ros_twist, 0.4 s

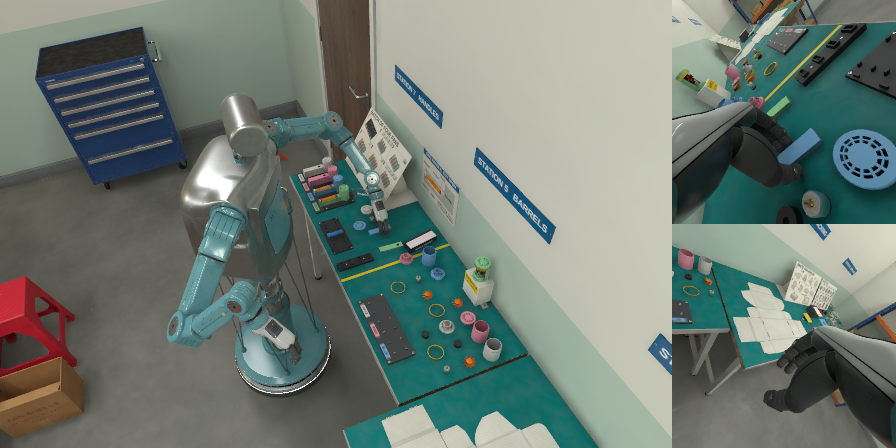R 287 -521 330, 1 0 -100, 91 -42 1, 38, tips 15 20 125, 21 73 125, 4 73 125. L 454 277 15, 0 0 -100, -51 86 -1, 30, tips 15 -24 124, 21 -69 126, 4 -69 125. Base. Camera 628 -1171 1536, -17 68 -71, 98 17 -7

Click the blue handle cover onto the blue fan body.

right_twist: {linear: {x: 0.000, y: 0.000, z: 0.000}, angular: {x: 0.00, y: 0.00, z: 0.00}}
right_gripper: {position: 0.038}
right_thumb: {thumb_x: 0.000, thumb_y: 0.000, thumb_z: 0.000}
right_index: {index_x: 0.000, index_y: 0.000, index_z: 0.000}
right_middle: {middle_x: 0.000, middle_y: 0.000, middle_z: 0.000}
left_twist: {linear: {x: 0.000, y: 0.000, z: 0.000}, angular: {x: 0.00, y: 0.00, z: 0.00}}
left_gripper: {position: 0.022}
left_thumb: {thumb_x: 0.001, thumb_y: -0.011, thumb_z: -0.001}
left_index: {index_x: 0.000, index_y: 0.014, index_z: -0.002}
left_middle: {middle_x: 0.000, middle_y: 0.013, middle_z: 0.000}
cmd_vel: {linear: {x: 0.000, y: 0.000}, angular: {z: 0.000}}
